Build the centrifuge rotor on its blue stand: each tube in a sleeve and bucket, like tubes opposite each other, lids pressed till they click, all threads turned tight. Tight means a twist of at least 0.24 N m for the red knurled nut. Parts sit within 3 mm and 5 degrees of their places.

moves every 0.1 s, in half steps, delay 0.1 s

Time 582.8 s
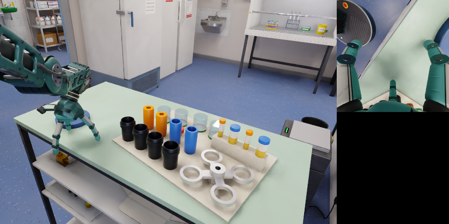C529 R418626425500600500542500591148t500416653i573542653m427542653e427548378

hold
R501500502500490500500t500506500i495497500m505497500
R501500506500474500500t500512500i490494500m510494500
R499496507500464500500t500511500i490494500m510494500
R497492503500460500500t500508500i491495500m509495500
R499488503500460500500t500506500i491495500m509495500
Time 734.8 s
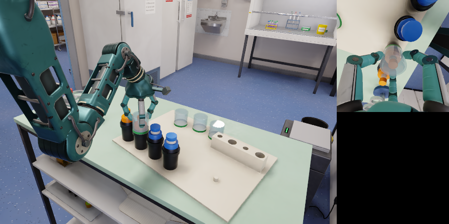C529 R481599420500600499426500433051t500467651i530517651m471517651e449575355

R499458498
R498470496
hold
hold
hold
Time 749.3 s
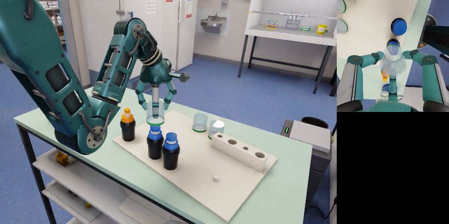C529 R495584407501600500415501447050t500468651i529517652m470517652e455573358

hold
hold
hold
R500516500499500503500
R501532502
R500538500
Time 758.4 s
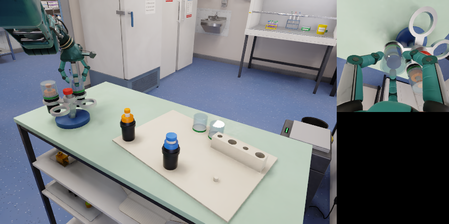C529 R405593484500600500439500421052t500467651i530517652m470517651e417532408

R500502500t500499500i501501500m499501500
Rt500499499i501501499m499501499
Rt500494500i504502500m495503500
Rt500491500i507504500m493504500
Rt500493501i505503501m495503501
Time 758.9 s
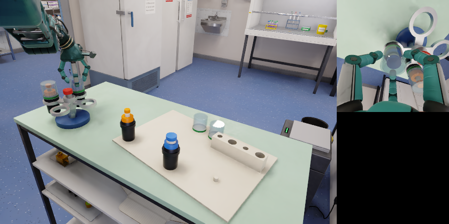C529 R405593484500600500439500421062t500462651i534520652m466520651e417532408

Rt500496501
R500490500
R500474500
R502452499
R507432497
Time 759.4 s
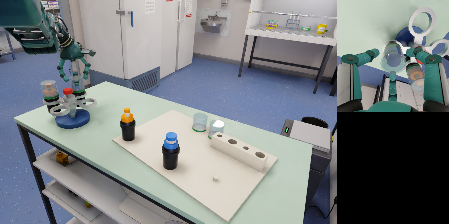C529 R405589484500600500439500421072t500456652i538522652m462522652e417533408

R522432494
R542450491500502500500
R564476485498504501500
R585500479498504501500
R600514476500506500500
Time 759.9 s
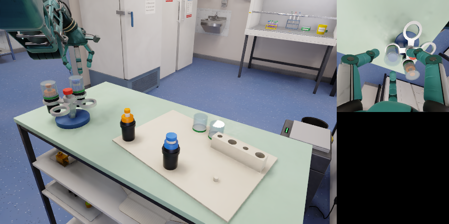C529 R416577481500600500438500422072t500456652i538522652m462522652e424539406

R601522476500506500500
R601526476498506501500
R600528476499506498500
R600528476499504498500
R601526476500504500500
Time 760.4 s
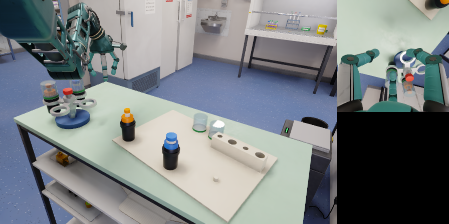C529 R443583475500600500434500425072t500456652i538522652m462522652e439550400

R601526476500506500500
R601526476500506500500
R599526475500506500500
R600526476499506498500
R600528476499506498500
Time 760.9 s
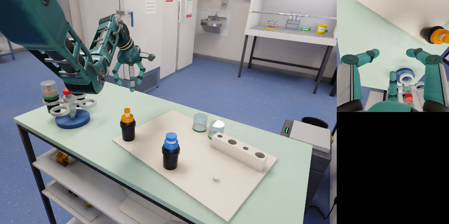C529 R471590468499600500430499429072t500456652i538522652m462522652e452555394

R599528475500506500500
R599526475502506499500
R601526476502506499500
R601526476500506500500
R600526476500506500500
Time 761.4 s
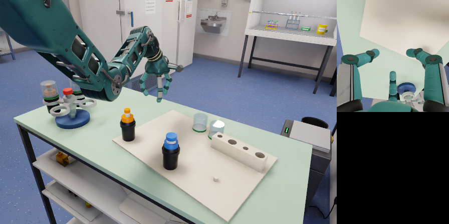C529 R499598461499600500426499433072t500456652i538522652m462522652e464556390

R600526476
R600526476501504497500
R600524476502506499500
R599524475502506499500
R587522478502506499500
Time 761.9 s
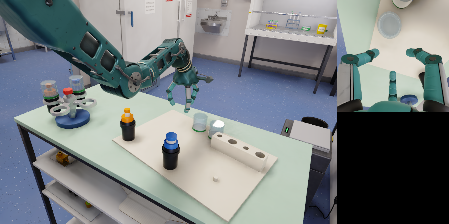C529 R526605455499600500423499436072t500456652i538522652m462522652e478550389

R564516485
R536510492499502498500
R513504496
hold
hold
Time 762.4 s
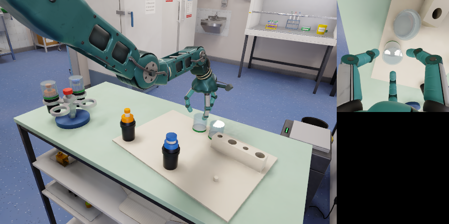C529 R538609452500600499421499438072t500456652i538522652m462522652e484546389

hold
R500510500
R500522500
R501532502502500499500
R498540501
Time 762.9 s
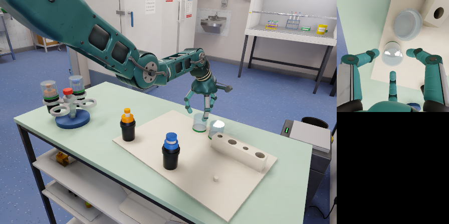C529 R538612452500600500421500438072t500456652i538522652m462522652e484545390

R498534501
R500520500500498500500t500503500i498499500m502499500
R502508499t500508500i493496500m507496500
R502504499500502500500t500512500i490494500m510494500
Rt500510500i490494500m510494500
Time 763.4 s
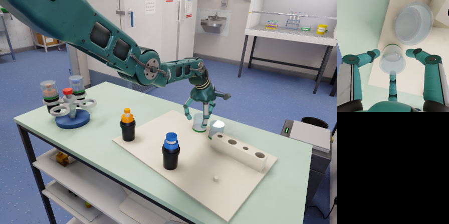C529 R538618452500600500422500438062t500461652i534520653m466520652e485544391

Rt500505499i494496498m506496498
R498500501t500510496i486492494m514492494
Rt500518493i477487489m523487490
Rt500518493i477486490m523487490
hold
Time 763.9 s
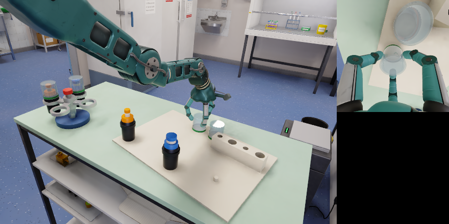C529 R538618452500600500421500439052t500467652i529517652m470517652e485544391

R500496500t500521492i473484487m527484487
R500484500t500527488i466480481m534480481
R498468496t500528487i465480479m535479479
R495442489500502500500i465480479
R489424477500504500500
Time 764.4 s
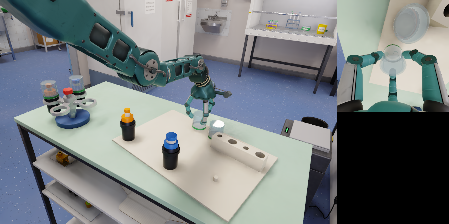C529 R538613451500600500421500439051t500468651i529517652m470517651e483547388

R478420459500506500500i464480479
R468428442500508500500
R462442430498510501500
R460454422498512501500
R457462416499514503500
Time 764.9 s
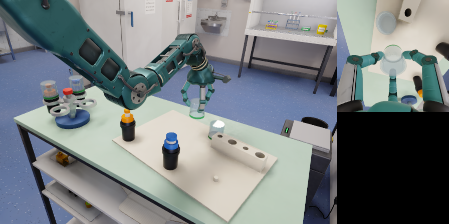C529 R530594437501600501417501445050t500468651i529517652m470517651e475560377

R455470415499514503500
R455474415496514502500
R454474413496514502500
R456476413498514501500
R457478414498514501500
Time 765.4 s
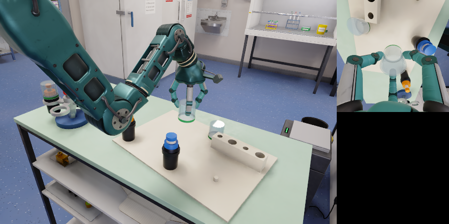C529 R518586414501600501410501456050t500468651i529517652m470517651e466569365

R456484417496514502500
R458490422496512502500
R471500445498508501500
R486508471
R494510487499502503500
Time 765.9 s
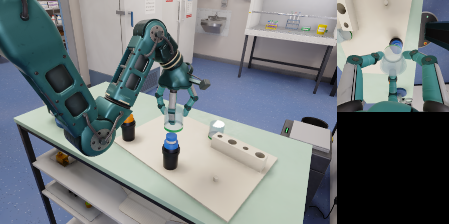C529 R508583396501600501406501465050t500468651i529517652m470517651e459573355

R497506495
R501502497498502501500
hold
hold
hold
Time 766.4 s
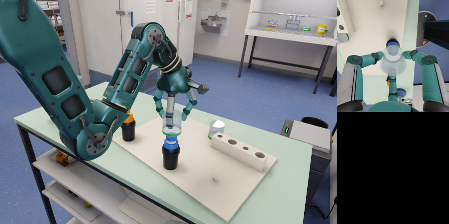C529 R508584394500600500406500466050t500468651i529517652m470517651e459574355

R500530500
R500558500
R496552497505500493500
R493532495513500485500
R491520491513500485500
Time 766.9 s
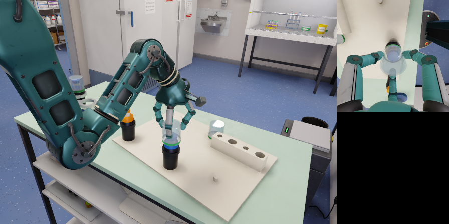C529 R507594394505600504406506466050t500468651i529517652m470517651e451576346

R489516490510500489500
R493512495
R499510498504500498500
R506506504
R508502507498500501500
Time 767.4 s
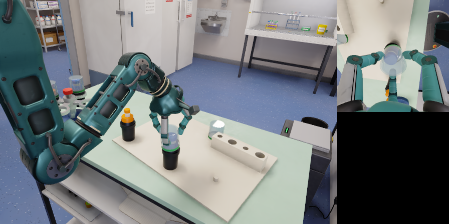C529 R506598393510599509407513467050t500468651i529517652m470517651e446577341

R508500507495500504500
R508502507493500508500
R507504505490500511500
R507506505490500511500
R504506503493500508500
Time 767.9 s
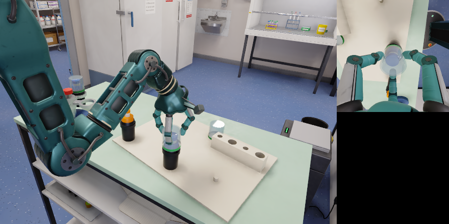C529 R508599395502600502406503466050t500468651i529517651m470517651e451576347

R501506502495500504500
R500504500
hold
hold
Rt500527488i464481479m536480479
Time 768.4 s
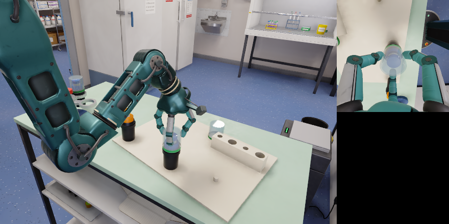C529 R508599395500600500406500466050t500468651i529517652m470517651e452576348

R500502500i464481479m536480479
R500506500i464481479m536480479
R500512500i464481479m536480479
R500518500i464481479m536480479
R497524499i464481480m536480480
R497530499
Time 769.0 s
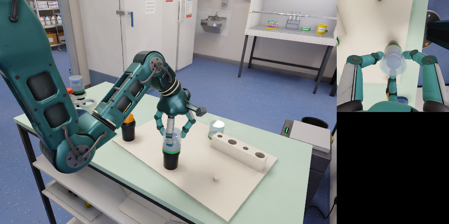C529 R508601395501600501406501466050t500468651i529517651m470517651e452576347

R500536500497500504500
hold
hold
R500522500
R500508500
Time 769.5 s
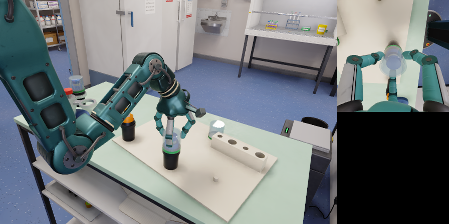C529 R508601395501600501406502466050t500468651i529517651m470517651e452576347

R500488500
R500466500
R500456500
R496464497
R496478497
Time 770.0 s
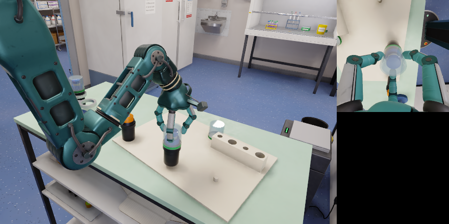C529 R508595395500600500406500466050t500468651i529517651m470517651e455575350

hold
hold
hold
hold
hold
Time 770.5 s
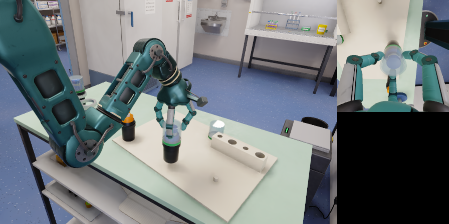C529 R508593395500600500406500466050t500468651i529517651m470517651e455575350

R486490507500496500500
R468482516500492500500
R442478528500488500500
R420478536500482500500
R407478542500478500500
